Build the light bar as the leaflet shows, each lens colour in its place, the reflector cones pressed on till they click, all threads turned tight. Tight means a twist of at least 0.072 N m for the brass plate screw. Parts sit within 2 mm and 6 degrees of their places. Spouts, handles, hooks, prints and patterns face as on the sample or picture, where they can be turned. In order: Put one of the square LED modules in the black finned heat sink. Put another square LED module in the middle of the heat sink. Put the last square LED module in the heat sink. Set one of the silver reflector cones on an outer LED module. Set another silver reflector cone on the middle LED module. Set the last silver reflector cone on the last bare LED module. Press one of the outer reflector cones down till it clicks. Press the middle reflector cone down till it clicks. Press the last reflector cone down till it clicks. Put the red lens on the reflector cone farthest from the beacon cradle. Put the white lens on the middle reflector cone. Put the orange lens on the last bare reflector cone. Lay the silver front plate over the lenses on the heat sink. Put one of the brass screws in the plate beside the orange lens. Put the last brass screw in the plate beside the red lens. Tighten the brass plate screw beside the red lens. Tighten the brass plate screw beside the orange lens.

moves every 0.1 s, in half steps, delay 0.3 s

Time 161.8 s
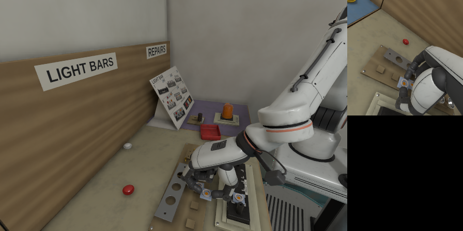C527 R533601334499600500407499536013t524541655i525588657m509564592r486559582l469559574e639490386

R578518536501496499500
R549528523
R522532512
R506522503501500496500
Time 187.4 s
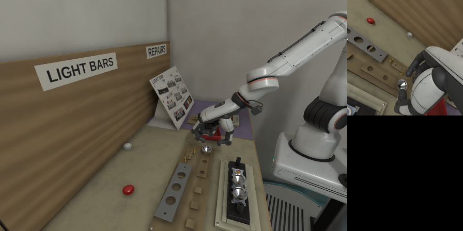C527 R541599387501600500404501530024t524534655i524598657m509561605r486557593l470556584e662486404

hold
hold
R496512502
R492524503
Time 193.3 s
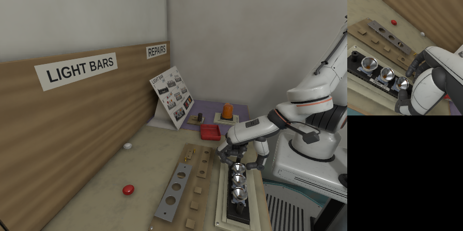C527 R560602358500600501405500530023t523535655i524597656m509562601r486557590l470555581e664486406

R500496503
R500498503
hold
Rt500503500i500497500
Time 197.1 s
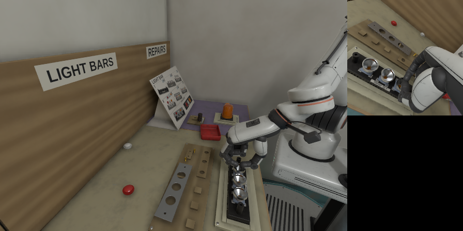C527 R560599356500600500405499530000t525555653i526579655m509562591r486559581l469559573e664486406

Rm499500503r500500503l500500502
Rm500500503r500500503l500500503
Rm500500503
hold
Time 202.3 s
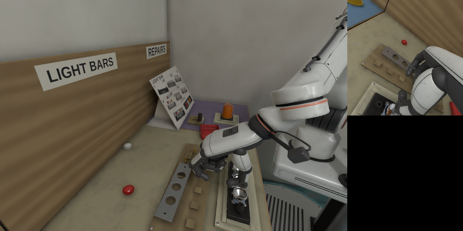C527 R530594336501600501405501530025t523534655i524599656m509562605r486557594l470556584e638490387

R390502517
R393506516
R393510516
R393516516
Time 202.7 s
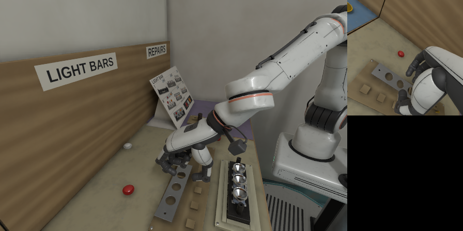C527 R510593338502600501405502530025t523534655i524599656m509562605r486557594l469555584e627495383

R395522515
R400534515
R411544514
R437550510
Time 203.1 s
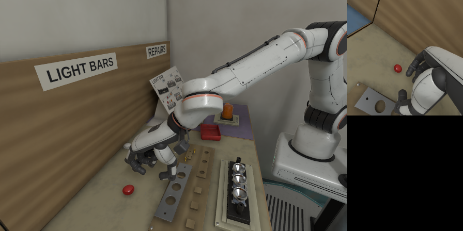C527 R486596341503600501405502530025t523534655i524599656m509562605r486557594l469555584e610505379

R469544504
R490526499
R500508500
hold
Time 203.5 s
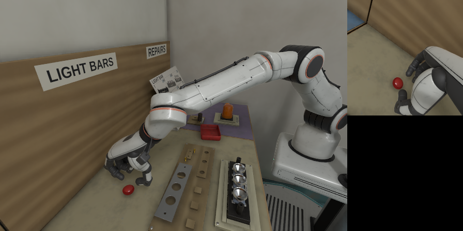C527 R469607344502600501405502530025t523534655i524599656m509562605r486557594l469555584e594521377

hold
R497514500500500503500
R493528502
R496532502499500501500
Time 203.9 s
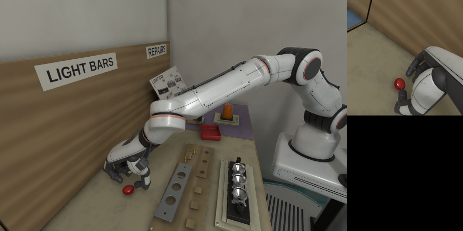C527 R469609344501600501405501530025t523534655i524599656m509562605r486557594l469555584e594521377

R499522501
R501518501
R503514500
R504508501
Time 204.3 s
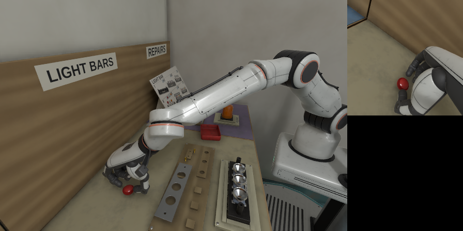C527 R467614344500600501405500530025t523534655i524599656m509562605r486557594l469555584e593523377

hold
hold
R506502500
R506498500
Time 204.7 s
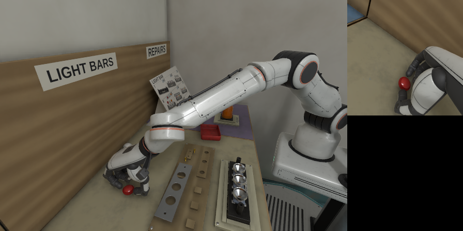C527 R467616344499600500405499530025t523534654i524599656m509562605r486557594l469555584e592524377

R504494498i500500501
R504490498i500500501
hold
hold
hold
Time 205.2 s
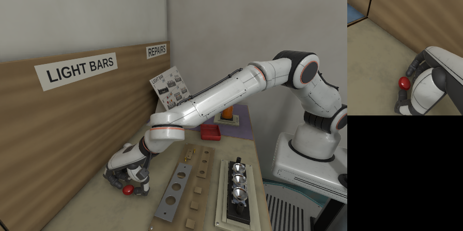C527 R467616344500600500405500530025t523534655i524599657m509562605r486557594l469555584e593524376

Rt501503500i501496499
Rt501506500i501494499
hold
Ri500495500
Ri500496501
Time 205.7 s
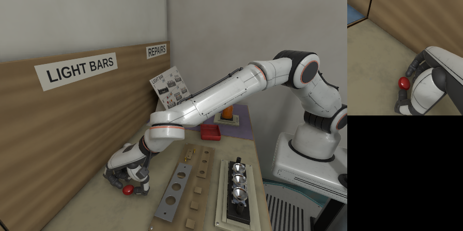C527 R467615344500600500405500530022t524536655i524597656m509562605r486557594l469555584e593523376

Rt500497500i499500500
Rt500499499i501499499m500500499r499500499l501500499
Rt500501499i501498498m500499495r500500496l501501496
Rt500504499i501495499r500500496
Rm500500495r500500496l501501496
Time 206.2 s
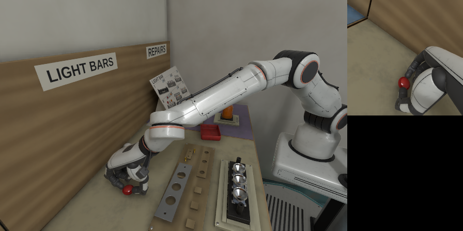C527 R467615344500600500405500530016t524539655i524592657m509562605r486557594l469555584e593523376

Rm500500495r500500496l501501497
Rt500504499r500500496l500501497
Rm500500496r500501496l500501497
R503498503m500500496r500501496l500501497
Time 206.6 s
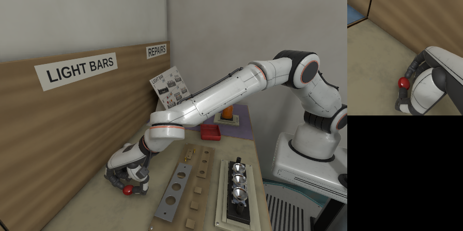C527 R467615344500600500405500530015t524539654i525591656m509561600r486557589l470557580e593523376

R504490501
R507476501m500501497r499501497l500501498
R518450498
R537428495m500502499r499502499l500500499
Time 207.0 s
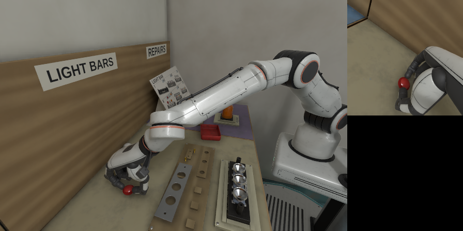C527 R468615344500600501405500530015t524539654i525591656m509562593r486558584l470558575e593523377

R560422490
R582430488
R596446487
R601458487
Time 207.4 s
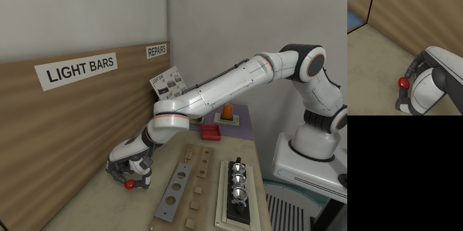C527 R471606343499600500405499530016t524540654i525591657m509563591r486559582l469559574e597517378

R605468485
R608474485
R611482485
R611486485
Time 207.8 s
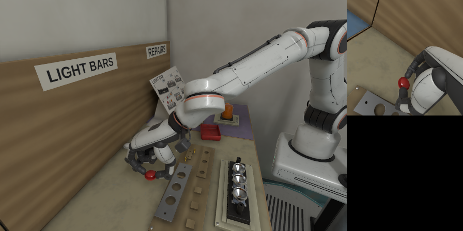C527 R493593340498600500405498530016t524540654i525591657m509564591r485560582l469559574e618500381

R611492485
R608496485
R611504485
R611508485
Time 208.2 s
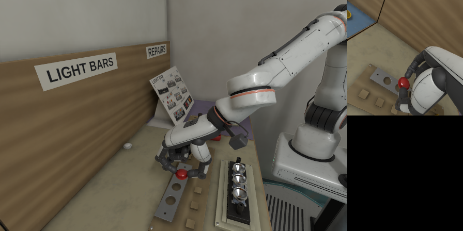C527 R517589337498600500405498530016t524540654i525591657m509564591r485560582l469559574e634492386

R608518485
R598528487
R569540492
R535542497
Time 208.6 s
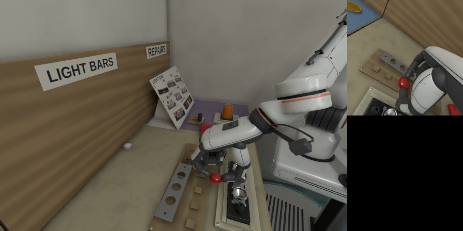C527 R537590334498600500405498530016t524540654i525591657m509564591r485560582l469559574e645488391

R511528499
R503508500
hold
R501498501
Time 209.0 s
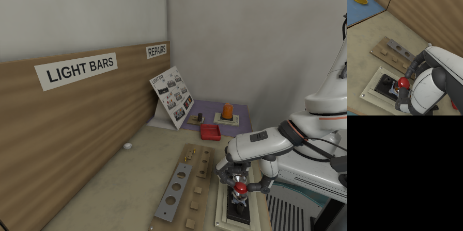C527 R552598332498600500405498530016t524540654i525591657m509564591r485560582l469559574e650487393

hold
R501502501
R500504503501498499500
R500506503
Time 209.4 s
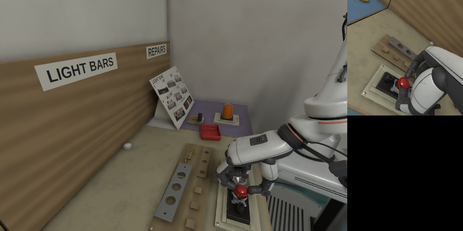C527 R552599332499600500405499530016t524540654i525591657m509564591r485560582l469559574e649487392

R500506503
R501508501
R501506501
R501504501
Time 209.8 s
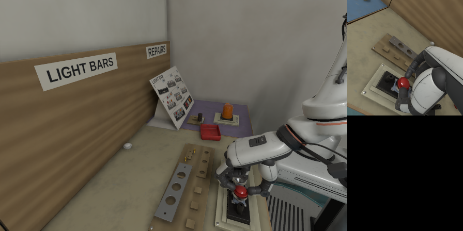C527 R552600332500600501404499529016t524540654i525591657m509564591r485560582l469559574e649487392

hold
hold
Rt500502499i500498499
Rt500501500i500500501
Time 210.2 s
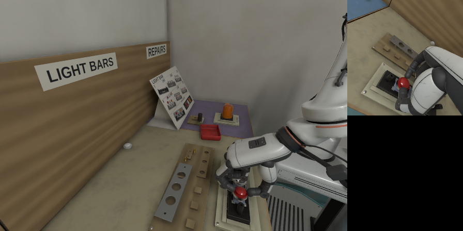C527 R552601332499600501404499529016t524539654i525591656m509564591r485560582l469559574e648488392

Rt500499500i500501500
Rt500498500i500502500
Rt500497500i500503500
Rt500496500i500503500
Rt499494501i499506500m500499505r500498503l500499502
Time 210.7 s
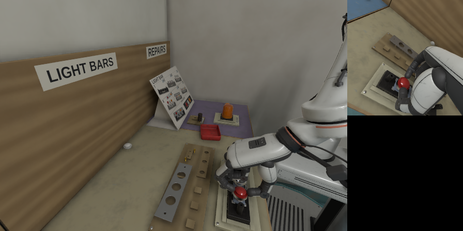C527 R552601332499600501404499529017t524539654i525591656m509564591r485560582l469559574e648488392

Rt499494501m500499508r501497505l500500504
Rm500500509r501496505l501498507
Rt500499500m500499508r500499507l500500505
R497488503499502501500t501502500r499501505l500500502
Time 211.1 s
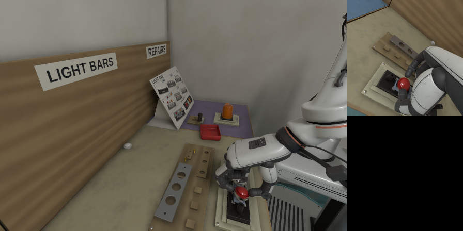C527 R552601332500600501404499529023t524535654i525596656m509563593r486559583l469558574e648488391

R490472508497504500500m500499503r500501505l500500502
R471462523496512502500t500502500r500500503
R444464544493524502500m500500501r500500502
R423472557492532503500l501499501
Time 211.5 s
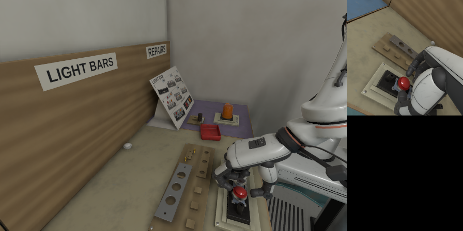C527 R552601332499600501404499530027t523532655i524599656m509562604r486557591l469558581e648488392

R415482564490534505500t500501500l501499501
R414488565490536508500l501499501
R413490567492538509500l501499501
R414494565493536510500
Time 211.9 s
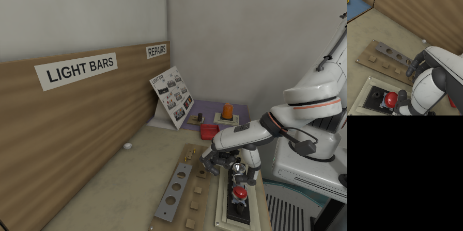C527 R539593341498600495412500547025t523534655i524599656m509561605r486557594l469556583e645488392

R414498565493536510500l500500501
R415498564493538510500
R415500564495538512500
R415504564495536512500
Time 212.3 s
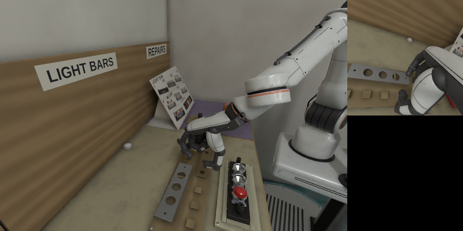C527 R522592353491599490426500567024t524534655i524599656m509562605r486557594l470555584e637490390

R415506561495536512500
R414506562498538511500
R415508561498538511500
R418512561496536513500
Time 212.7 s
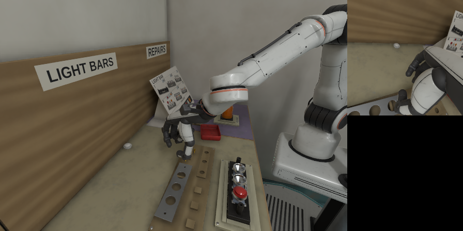C527 R503592367482598488447501584024t524534655i524599656m509562605r486557594l470556585e625495388

R417514562498536514500
R416518559501536514500
R418522558501536514500
R422530553501534511500
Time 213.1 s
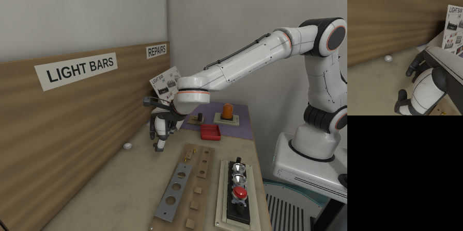C527 R483593380472596491472501596024t524534655i524599656m509562605r486557594l470556585e609504387

R427536550501532511500
R441542541502526510500
R462544527503516508500
R484536512502508507500
